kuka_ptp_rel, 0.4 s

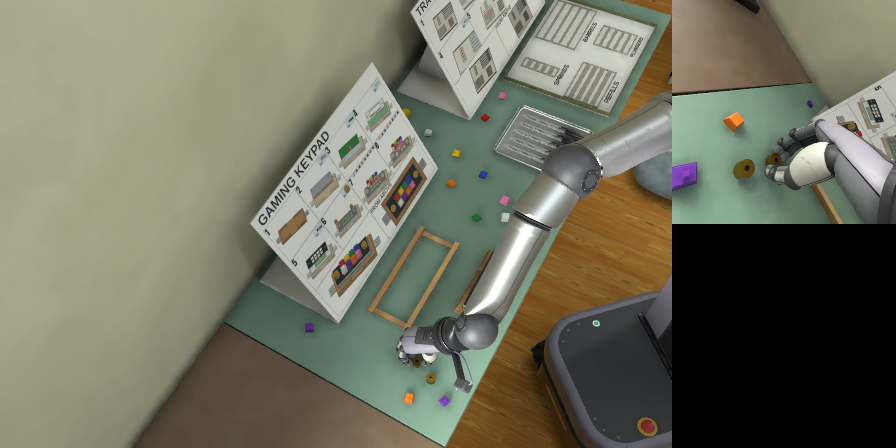R joints 105 -12 31 56 101 52 -80, 632 29 14, 0 0 -100, 86 -52 0, 13, tips 13 26 105, 20 52 106, 5 51 106, -8 34 56. Torso joints 746. Base. Camera 776 497 1312, -5 -53 -85, -96 25 -10

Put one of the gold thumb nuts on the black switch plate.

GRIP(0.0)
SET_thumb({thumb_x 0.3, thumb_y 5.1, thumb_z -1.6})
SET_index({index_x -0.1, index_y -2.9, index_z -0.9})
SET_middle({middle_x 0.0, middle_y -3.2, middle_z -1.3})
SET_ring({ring_x 0.0, ring_y 0.0, ring_z -2.7})
